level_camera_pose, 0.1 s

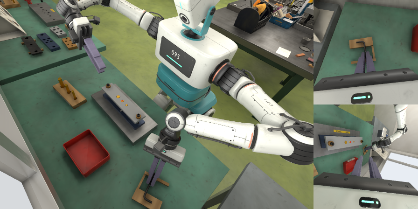R -161 406 500, 55 50 -67, 32 -87 -39, 24. L 57 625 169, -21 87 -45, -90 0 43, 6. Base. Camera 647, 9 76 64, 99 -12 0
R460602375555550433532413461024 L514656292479587455410500543006 B500500500

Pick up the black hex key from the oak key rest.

R461602374 L514644293478587456410500544000
